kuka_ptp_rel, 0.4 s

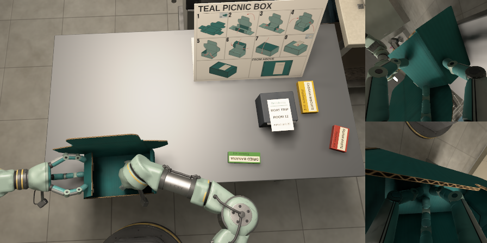R joints 82 33 -88 103 -117 87 144, 490 -71 20, 2 29 -96, 18 94 29, 15, tips 0 -14 145, 14 8 147, -14 8 147. L joints 57 47 -58 103 -80 58 111, 501 67 111, 9 -91 -40, 3 40 -91, 78, tips 0 47 147, 42 -25 146, -40 -23 147. Torso joints 334. Base. Camera 419 -253 1016, 25 -1 -97, -5 -100 0

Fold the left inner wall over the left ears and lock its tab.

R: GRIP(26.5)
L: PTP_REL {A1 12.21, A2 -4.30, A3 -9.95, A4 0.43, A5 -13.36, A6 9.83, A7 11.76}
L: GRIP(72.3)
L: SET_thumb({thumb_x 0.0, thumb_y 1.3, thumb_z 0.7})
L: SET_index({index_x 3.1, index_y -1.4, index_z 1.0})
L: SET_middle({middle_x -3.0, middle_y -1.9, middle_z 0.2})
